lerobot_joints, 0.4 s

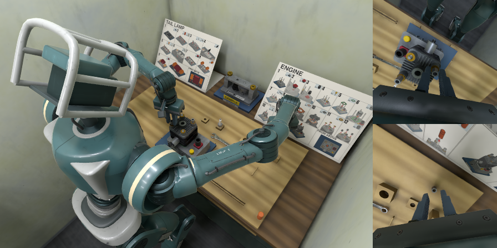R joints 89 30 -114 43 -73 73 -34, 616 -337 70, 0 0 -100, 69 -72 0, 27. L joints 93 19 -85 119 -85 94 -63, 316 11 205, 0 0 -100, -29 96 0, 20. Torso joints 357. Base. Camera -92 -494 947, 45 46 -77, 66 -75 -7
{"right_j1.pos": 89.0, "right_j2.pos": 30.3, "right_j3.pos": -113.5, "right_j4.pos": 43.1, "right_j5.pos": -72.8, "right_j6.pos": 73.0, "right_j7.pos": -33.5, "right_grip.pos": 25, "left_j1.pos": 92.9, "left_j2.pos": 18.5, "left_j3.pos": -84.5, "left_j4.pos": 118.6, "left_j5.pos": -84.6, "left_j6.pos": 94.2, "left_j7.pos": -62.9, "left_grip.pos": 18, "t1.pos": 356.5, "forward.pos": 0.0, "left.pos": 0.0, "turn_left.pos": 0.0}

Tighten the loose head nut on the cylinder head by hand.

{"right_j1.pos": 89.1, "right_j2.pos": 30.3, "right_j3.pos": -113.5, "right_j4.pos": 43.1, "right_j5.pos": -72.8, "right_j6.pos": 73.0, "right_j7.pos": -33.5, "right_grip.pos": 25, "left_j1.pos": 94.4, "left_j2.pos": 18.6, "left_j3.pos": -85.8, "left_j4.pos": 118.7, "left_j5.pos": -83.7, "left_j6.pos": 92.9, "left_j7.pos": -5.8, "left_grip.pos": 18, "t1.pos": 356.5, "forward.pos": 0.1, "left.pos": -0.1, "turn_left.pos": 0.0}
